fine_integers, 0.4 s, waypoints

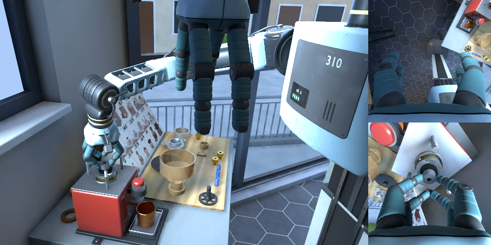R 566 -218 202, 8 -26 -96, 96 29 0, 18, tips 19 -18 130, 19 17 130, -19 7 127, -19 -7 127. L 383 152 506, 0 0 -100, 0 -100 0, 112, tips 19 66 131, 19 -66 131, -19 -66 131, -19 66 131. Base. Camera 460 435 605, -17 -89 -42, -98 17 3
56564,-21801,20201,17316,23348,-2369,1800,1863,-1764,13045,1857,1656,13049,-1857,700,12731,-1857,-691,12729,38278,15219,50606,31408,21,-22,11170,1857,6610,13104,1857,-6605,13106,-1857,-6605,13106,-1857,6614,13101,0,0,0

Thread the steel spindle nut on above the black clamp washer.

56583,-21882,19823,17373,23266,-2403,369,1862,-1116,12849,1857,425,12564,-1857,562,12687,-1857,-553,12686,38347,15298,50575,31407,22,-11,11170,1857,6611,13104,1857,-6605,13106,-1857,-6605,13105,-1857,6614,13101,66,42,3
